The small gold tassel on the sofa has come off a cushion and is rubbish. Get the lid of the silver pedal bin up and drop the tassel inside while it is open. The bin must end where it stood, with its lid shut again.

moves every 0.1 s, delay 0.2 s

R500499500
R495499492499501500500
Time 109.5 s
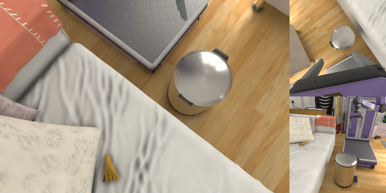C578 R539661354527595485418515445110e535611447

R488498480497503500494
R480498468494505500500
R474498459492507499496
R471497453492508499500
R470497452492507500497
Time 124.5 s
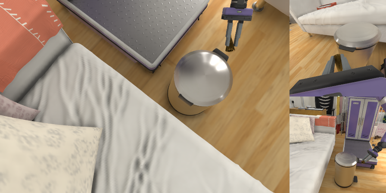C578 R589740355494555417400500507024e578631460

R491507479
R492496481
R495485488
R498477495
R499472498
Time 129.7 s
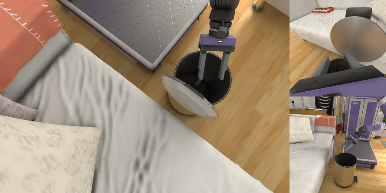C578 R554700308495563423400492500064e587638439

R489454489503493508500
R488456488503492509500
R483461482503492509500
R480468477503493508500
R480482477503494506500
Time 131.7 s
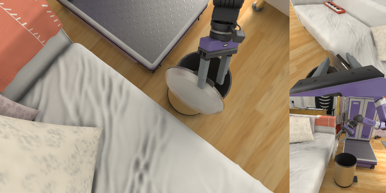C578 R549679298495568427411464472064e580649424

R514511529498493507500
R507517531498492509500
R503522532498491511500
R508525531497490512500
R516529531498490512500
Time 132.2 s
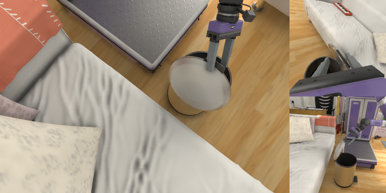C578 R556686314495565424422450462064e579640446

R523532529499491512500
R526535526499491511500
R525537523499491511500
R522537522498491512500
R520536519498492511500
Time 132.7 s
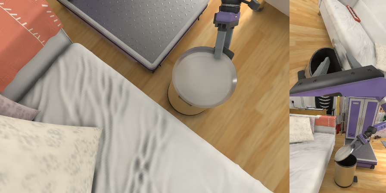C578 R566703330494559420444431453064e574631463

R517534516498493509500
R513530512499494508500
R509527509499496506500
R507522506500497504500
R505517504500498503500
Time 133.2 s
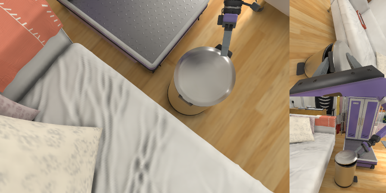C578 R575722339494555417465421450064e579629461

R502513503500498502500
R501510502
R501507501500499501500
R500505500
R500504500
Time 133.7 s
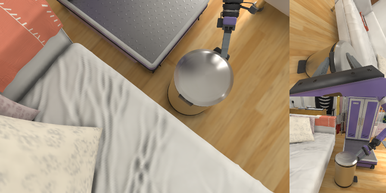C578 R577731341495554416470419449064e580631457

R499503500
R499503500
R499503500
R500503499
R500503499
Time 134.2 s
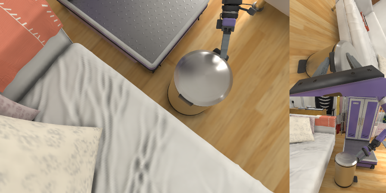C578 R578733341495554416471419449064e581633456

R500503500
R500503501
R500502500
hold
R500499500
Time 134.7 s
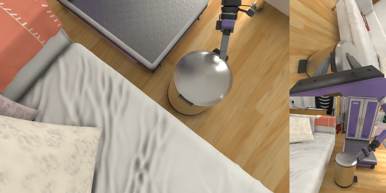C578 R577735341494554416471419449064e580634454

hold
R500499502
R503499511
R506498522500500500526e508487508
R507490531
R506480534500500500540
R506476530500500500540
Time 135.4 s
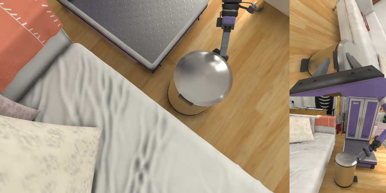C578 R579735346495555416471419449064e582631456

R504478523
R502487513
R500495504
hold
hold
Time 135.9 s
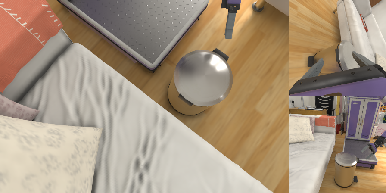C578 R582725360495555416471419449110e584619467

hold
hold
hold
R500499500
hold
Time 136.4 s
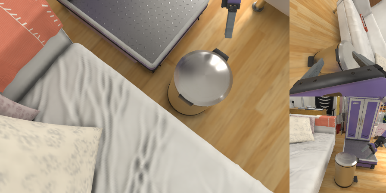C578 R582725360494555416471419449110e584619467

hold
hold
hold
hold
hold
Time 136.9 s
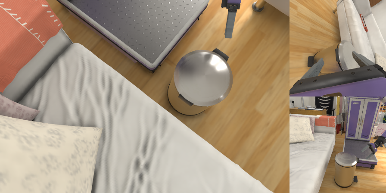C578 R582725360494555416471419449110e584619467

done
